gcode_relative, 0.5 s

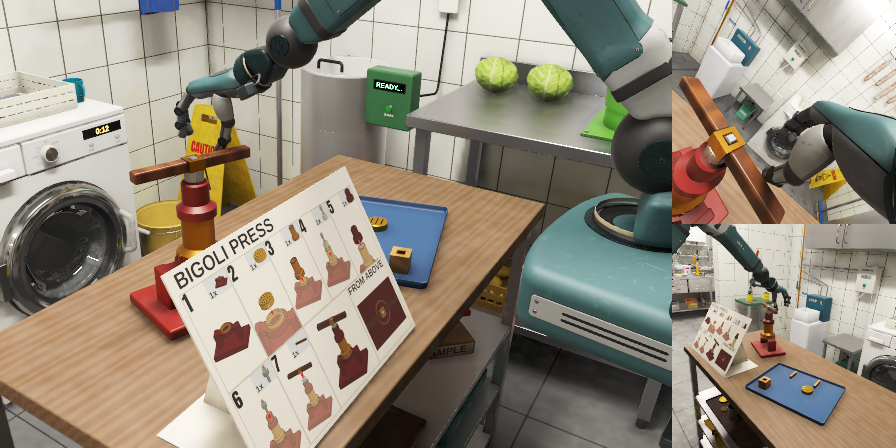R 715 160 276, 25 6 -97, 94 21 26, 55, tips 15 12 124, 21 82 126, 4 82 125. Base. Camera -86 809 617, 56 -70 -44, -78 -63 3

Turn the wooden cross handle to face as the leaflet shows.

G91 G1 X-2.0 Y0.2 Z0.0 A-0.2 B0.0 C-0.2 S56.9
M100 (thumb) 1.0 -0.9 0.1
